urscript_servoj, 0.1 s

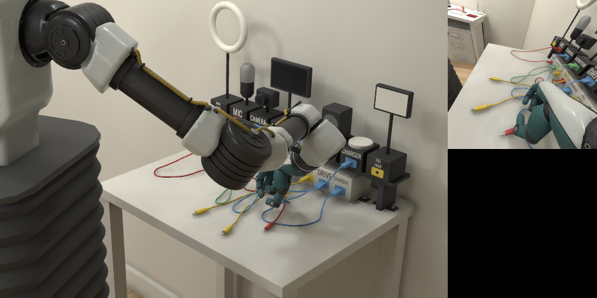R joints -2 56 85 97 -74 -47, 347 -423 48, -24 26 -94, 74 67 0, 12, tips 17 28 107, 18 66 108, 6 43 74, -10 40 66, -21 39 59. Torso joints 422. Base. Camera -1012 -816 809, 86 31 -41, 34 -94 1
servoj([-0.0307, 0.9809, 1.4842, 1.6913, -1.2960, -0.8182])
rq_move(224)
set_thumb([0.017, 0.028, 0.107])
set_index([0.018, 0.066, 0.108])
set_middle([0.006, 0.043, 0.074])
set_ring([-0.010, 0.040, 0.066])
set_little([-0.021, 0.039, 0.059])
set_torso([0.422])
set_base([0.000, 0.000, 0.0000])

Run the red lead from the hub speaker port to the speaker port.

servoj([0.0569, 0.9260, 1.3946, 1.6506, -1.4634, -0.9509])
rq_move(223)
set_thumb([0.017, 0.027, 0.107])
set_middle([0.006, 0.044, 0.075])
set_ring([-0.010, 0.040, 0.065])
